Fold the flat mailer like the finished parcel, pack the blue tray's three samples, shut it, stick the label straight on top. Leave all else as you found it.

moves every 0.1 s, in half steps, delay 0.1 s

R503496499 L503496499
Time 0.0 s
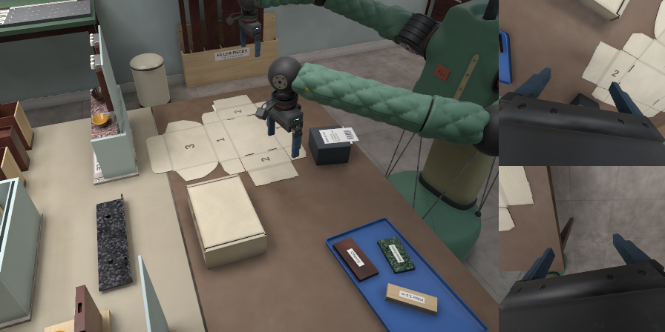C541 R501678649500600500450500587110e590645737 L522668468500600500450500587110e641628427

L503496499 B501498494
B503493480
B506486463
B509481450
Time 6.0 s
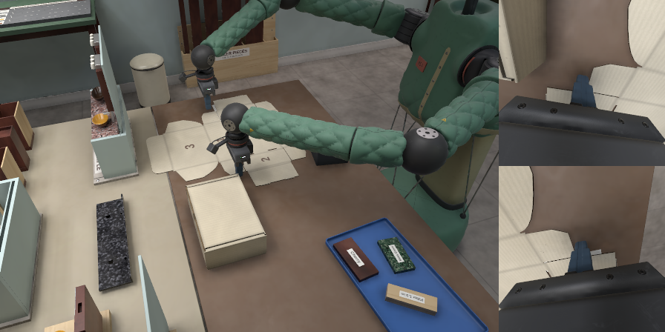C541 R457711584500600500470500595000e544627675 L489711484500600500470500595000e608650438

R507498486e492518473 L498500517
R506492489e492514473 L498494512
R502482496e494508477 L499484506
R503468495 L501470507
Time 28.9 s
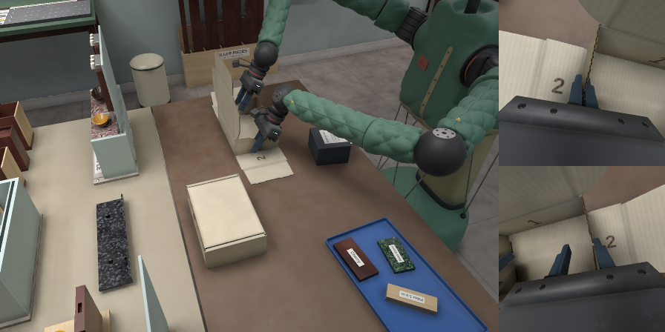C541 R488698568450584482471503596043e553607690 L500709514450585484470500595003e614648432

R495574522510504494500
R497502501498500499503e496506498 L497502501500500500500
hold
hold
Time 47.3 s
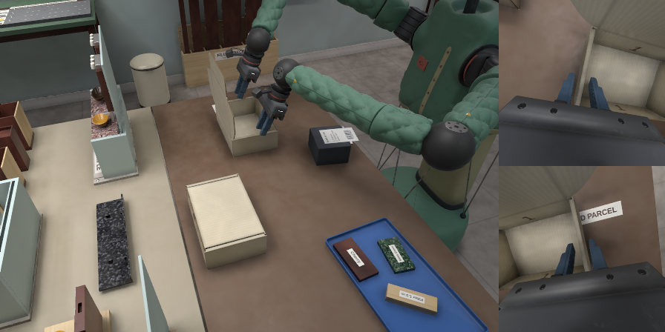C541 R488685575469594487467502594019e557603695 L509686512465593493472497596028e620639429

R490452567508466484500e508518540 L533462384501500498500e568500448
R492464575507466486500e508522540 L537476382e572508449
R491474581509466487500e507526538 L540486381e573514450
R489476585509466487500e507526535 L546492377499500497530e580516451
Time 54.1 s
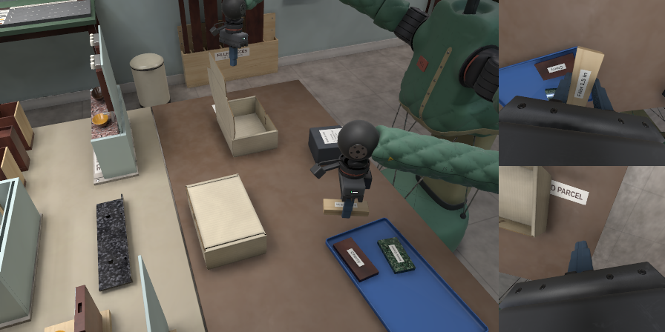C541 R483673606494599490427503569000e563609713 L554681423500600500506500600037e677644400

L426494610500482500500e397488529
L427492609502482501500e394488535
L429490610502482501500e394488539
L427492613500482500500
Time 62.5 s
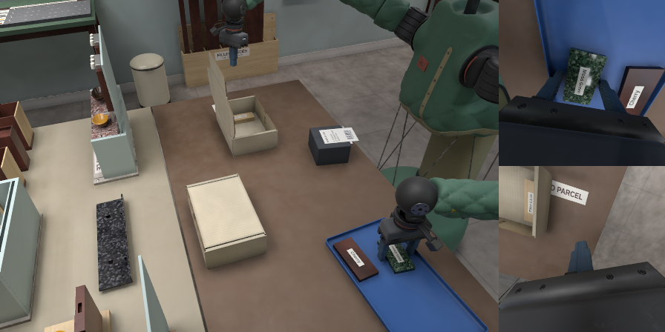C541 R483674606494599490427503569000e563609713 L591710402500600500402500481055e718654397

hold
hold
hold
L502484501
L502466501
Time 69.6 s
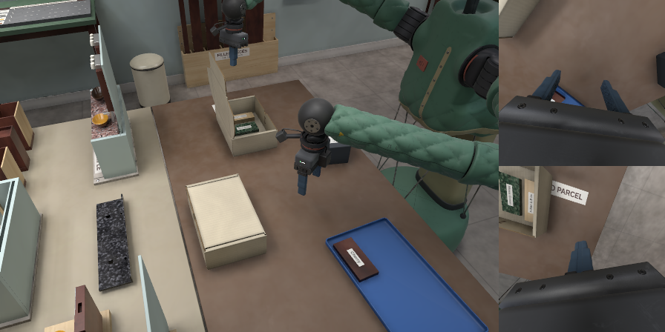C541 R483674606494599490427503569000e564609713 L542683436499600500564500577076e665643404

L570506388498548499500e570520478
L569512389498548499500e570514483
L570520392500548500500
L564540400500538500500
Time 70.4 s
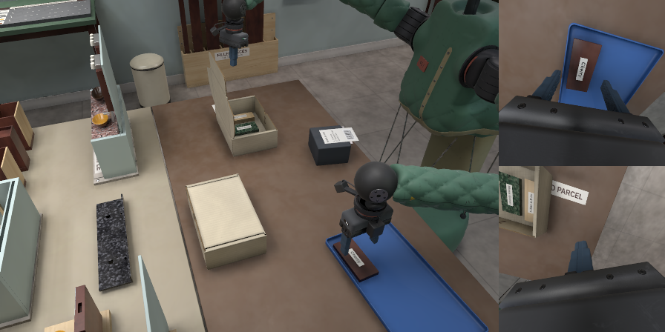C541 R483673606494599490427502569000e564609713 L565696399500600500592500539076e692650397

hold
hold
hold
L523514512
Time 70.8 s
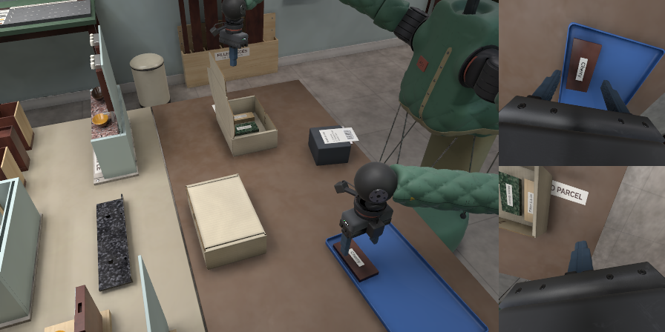C541 R483674606494599490427503569000e563609713 L565696399500600500592500539076e692651397

L545532521
L551542522
L541542521e528508499
L522534514e507504499
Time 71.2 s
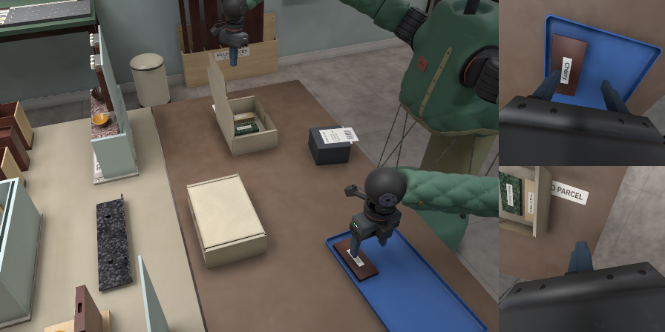C541 R484673606494599490427502569000e564609713 L574705403500600500592500539076e701653397

L508518506e493502501
L511508506
L519506507
L524506510
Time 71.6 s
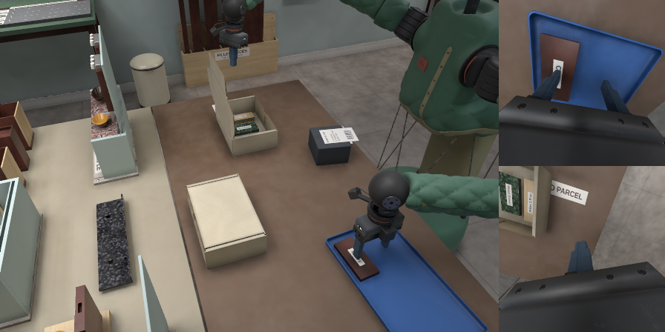C541 R483674606494599490427503569000e563609713 L576707404499600499592501539077e704653397

L524502510
L515488506
L499468502
L464442488
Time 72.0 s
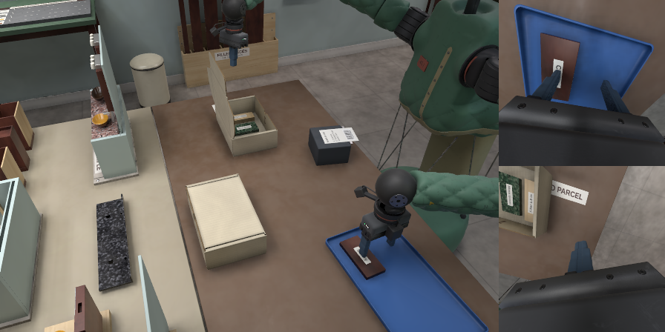C541 R483674606494599490427502569000e563609713 L579705405499600500592501539076e706653397

L434428475
L448454482
hold
L503498499
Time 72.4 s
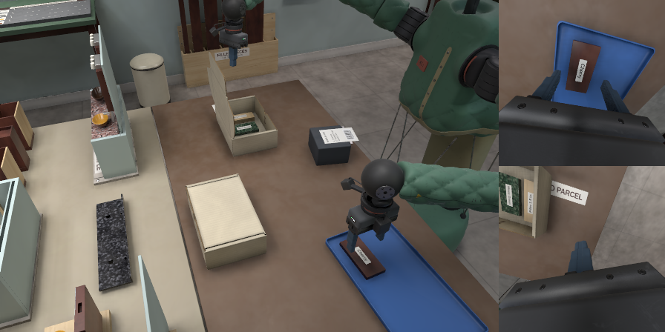C541 R483674606494599490427503569000e563609713 L569696401500600500592500539076e696651397

hold
hold
hold
L501518503
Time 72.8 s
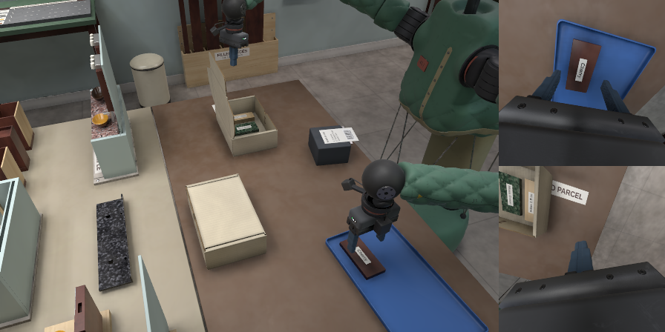C541 R483673606494599490427502569000e563609713 L569696401500600500592500539076e696651397

L502540501
L503550499e493510501
L502548501e488506501
L501534503
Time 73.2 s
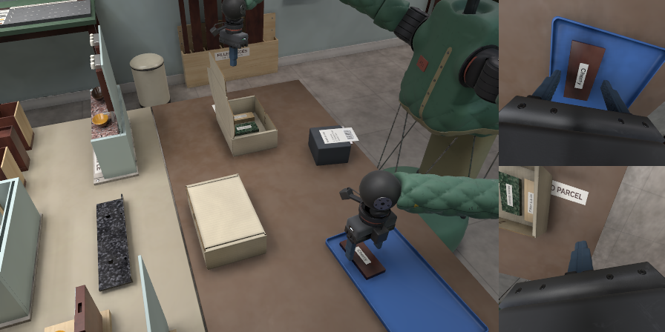C541 R483673606494599490427502569000e563609713 L569706401500600500592500539076e696653397

L501520503
L502508501
hold
hold
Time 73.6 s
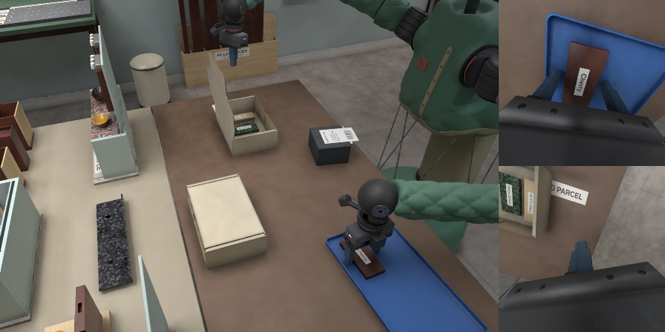C541 R483674606494599490427503569000e563609713 L569710401500600500592500539076e696653397

L501496503500502500468
hold
hold
hold
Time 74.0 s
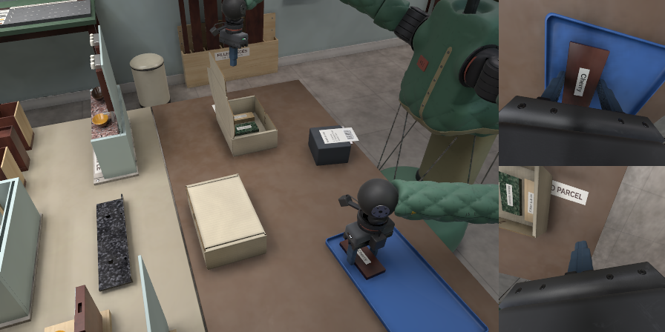C541 R483674606494599490427503569000e563609713 L569710401500600500592500538056e696653397

hold
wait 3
L503484504
L503464504
L501422503
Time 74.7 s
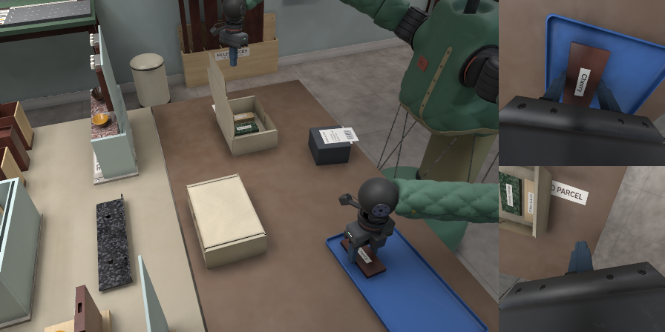C541 R483674606494599490427502569000e563609713 L569707401500600500592500538056e697653397

L496386507500496500500
L478382534500476500500e454470505
L459404565500456500500e430470509
L441442591498446499500e412478513
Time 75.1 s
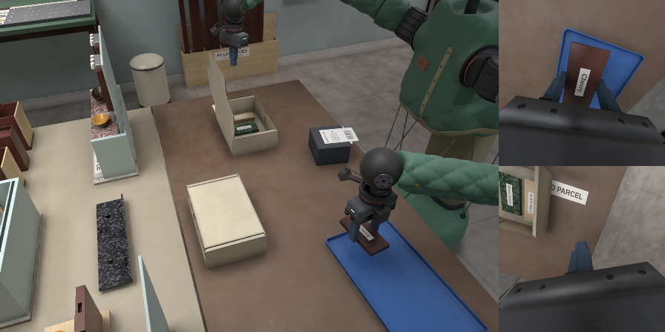C541 R484673606494599490427502569000e564609713 L565685408500600500585500553056e690647398

L432474604500442500500e406484516
L425488612500442500500e401488521
L425490612500442500500e394490526
L429492610500442500500e397490529
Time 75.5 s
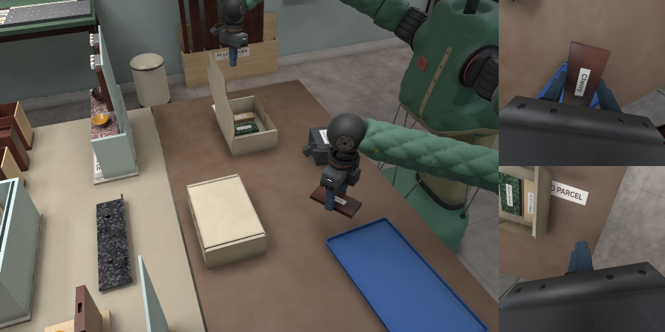C541 R483674606494599490427503569000e563609713 L549682431501600500554500584056e671644402

L429492610501442503500e397488534
L427492613501442503500e394490539
L425492612500442500500e390492546
L428492611500444500500e389492553
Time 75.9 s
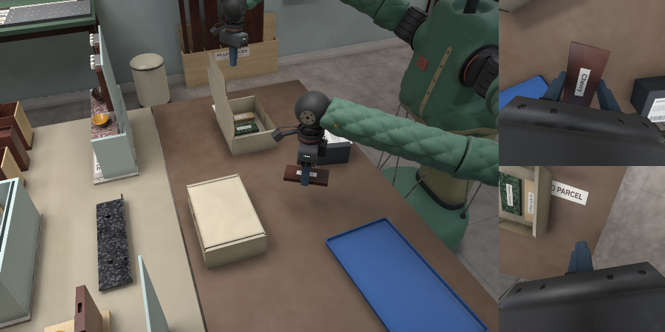C541 R483674606494599490427502569000e563609713 L533681454500600500514500599056e651641409

L427492613500444500500e393490557
L433492614499446502500e399490560
L439494617499454502500e398494566
L446496616502474501500e404500567
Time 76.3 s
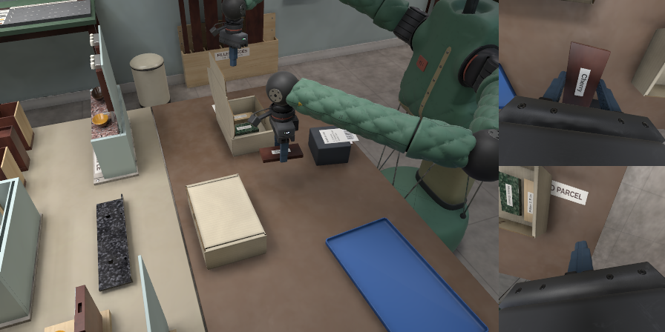C541 R483674606494599490427503569000e564609713 L518680479500600499476501597056e630637421

L449500624502490501500e406498573
L454500623
L458500623
L459502621e416502583
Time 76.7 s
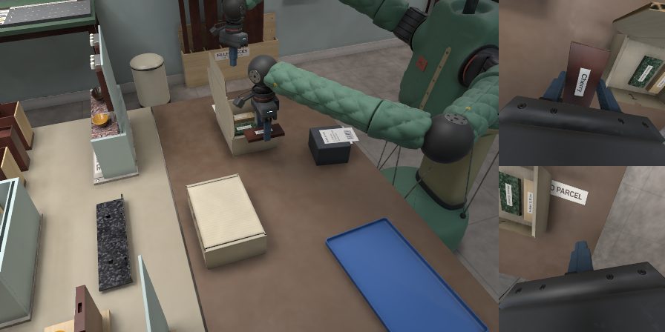C541 R483674607494599490427503569000e564609713 L507681506500600500471500596056e613636436

L458512620
L464542599
L474580576
L488608541e467558532
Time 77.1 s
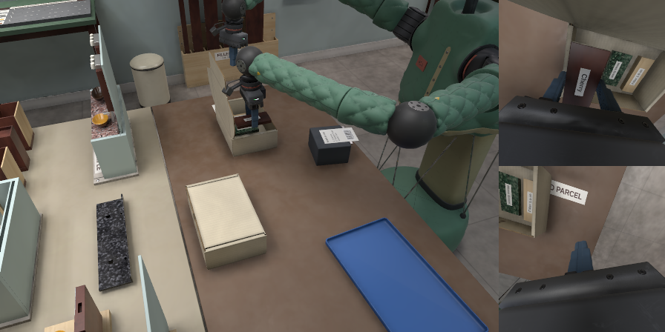C541 R483674607494599490427503569000e564609713 L499690528500600500472500596056e599640450

L498616512e484558514
L503584499e488548510
L504542497
L503514499
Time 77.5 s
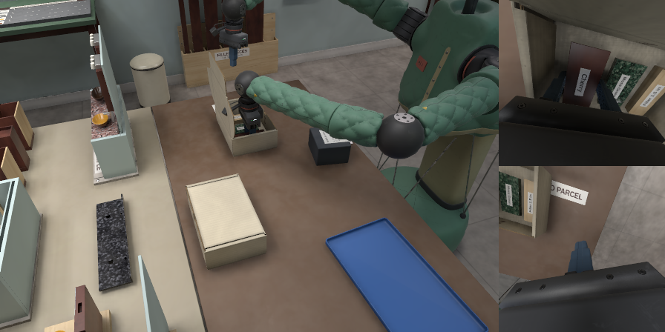C541 R483674607494599490427503569000e564609713 L498709530500600500472500596056e598648451

L503508499
hold
hold
L501500498500500500510
L503500499500500500507
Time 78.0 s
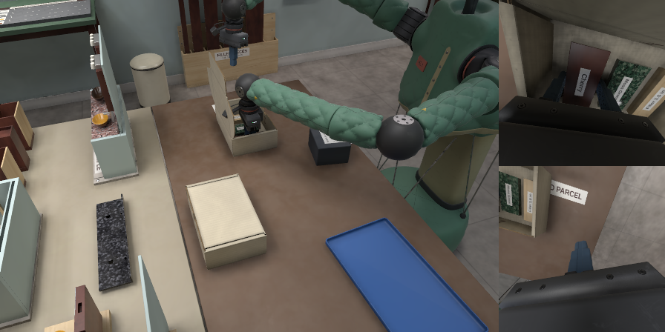C541 R483674607494599490427503569000e564609713 L498710530500600500472500596056e598649451

hold
hold
L504496497
L504484497
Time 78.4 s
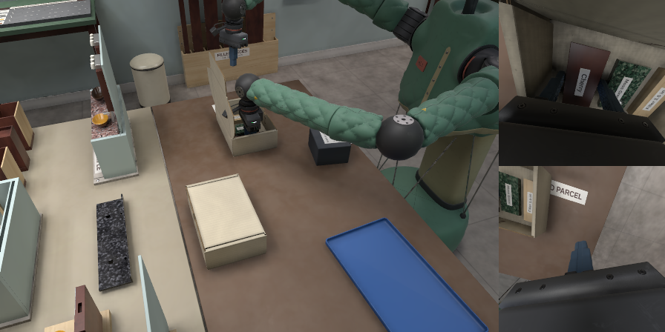C541 R483674607494599490427503569000e564609713 L498710530500600500472500596063e598649451

L503464499
L502432501
L503404499500500500460e493460514
L503386499500500500460
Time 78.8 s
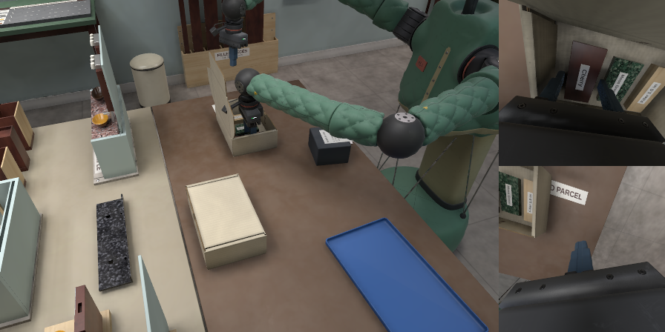C541 R483674607494599490427503569000e564609713 L498700530500600500472500596063e598643451

L503376499500500500460
L503378499500500500460e494452520
L501374498500500500465e491444527
L500376500e492450528
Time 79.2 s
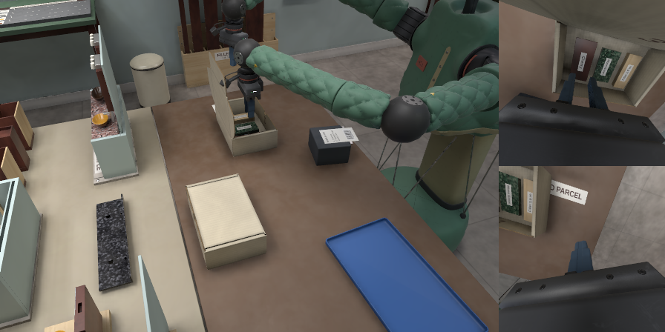C541 R483674607494599490427503569000e564609713 L498675530500600500472500596008e599630453

L495374502e488448536
L487378504
L477378506
L460386504
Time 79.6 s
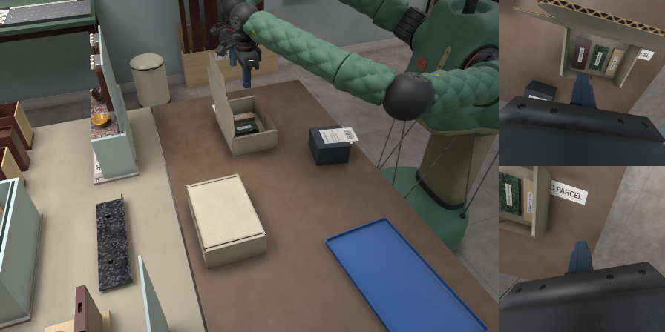C541 R483674607494599490427503569000e564609713 L496648531500600500472500596000e597618460

L443406497e462460586
L428454487e460482585
L423502478e457510579
L453528482
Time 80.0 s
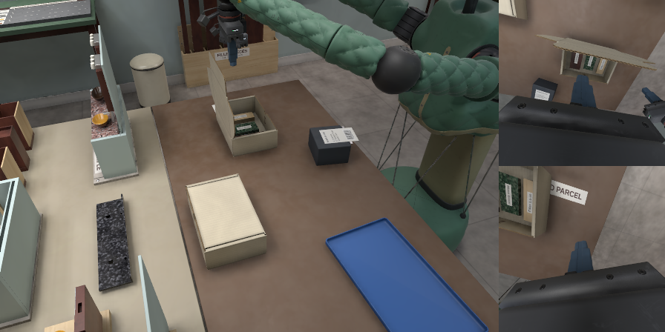C541 R483674607494599490427503569000e564609713 L482633530501600500472500596000e591612475

L490528493
L518516500
L531512505
L537520508
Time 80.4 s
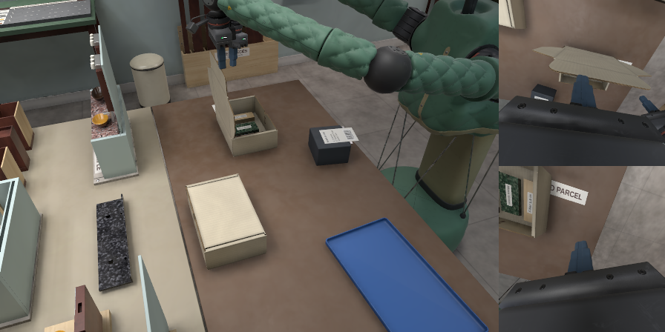C541 R483673607494599490427503569000e564608713 L480637529500600500472500596000e591614473

L538526509
L538536509
L535546507e501526480
L529560504e501530480
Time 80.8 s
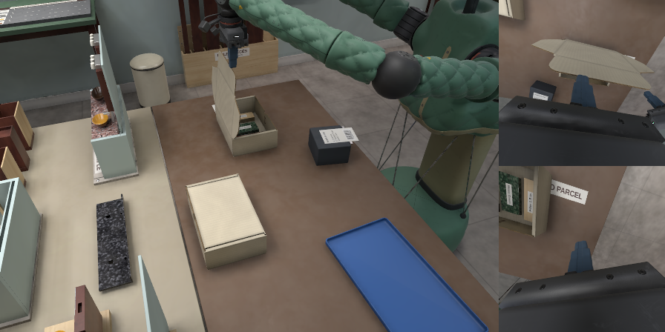C541 R484673607494599490427503569000e563609713 L489638532499600500472500596000e594615467

R496494495497496501500 L523574503
R477470475492476503500 L515572501
R462438455484452505534 L516542499500504500500
R461424450477434509500e470522462 L531486489503520506500
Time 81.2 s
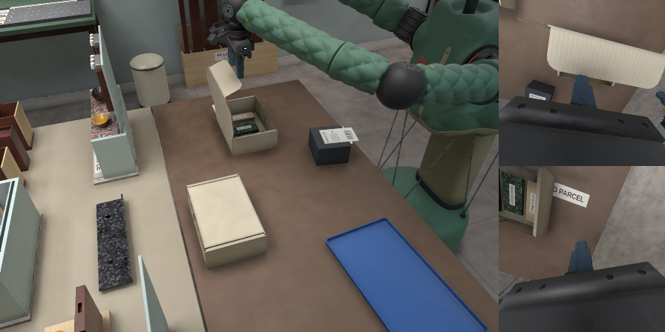C541 R479670603495599485419505559000e561610710 L492650533500600500472500596000e595620462

R462426451473424508500e468528458 L543442475507542513534
R461428450472420510500e459536445 L543444448510560519500
R457440448472422510500e453542430 L534474425511572522500
R445476442476430508500e447550411 L528494413513580523500
